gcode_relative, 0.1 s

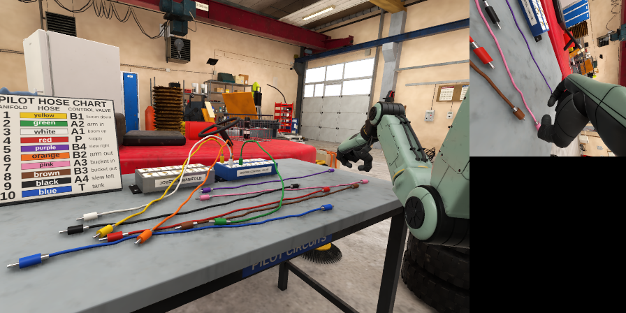R 436 -481 918, -7 -55 -83, 97 -22 6, 11, tips 22 35 129, 23 78 131, 8 52 89, -13 48 80. Camera 133 435 1100, 71 -68 -18, -69 -73 4

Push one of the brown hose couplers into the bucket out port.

G91 G1 X-5.5 Y-4.7 Z-1.0 A-0.9 B0.7 C0.9 S11.1
